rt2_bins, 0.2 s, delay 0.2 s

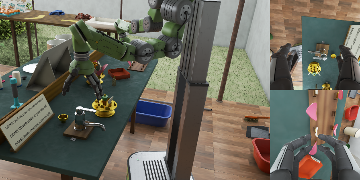R 205 -646 103, -32 13 -94, -89 31 35, 18, tips 18 -17 146, 18 17 146, -18 16 147, -18 -17 147. L 500 435 294, 0 0 -100, 96 -28 0, 126, tips 18 74 147, 18 -74 147, -18 -74 147, -18 74 147. Base. Camera 422 1431 796, -12 -89 -43, -99 11 6

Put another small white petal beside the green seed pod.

0 123 129 119 128 128 128 219 128 128 128 128 128 128 128 128 128 128 128 128 128 128 128 128 128 128 0 128 128 128 128 128 128 128 128 128 128 128 128 128 128 128
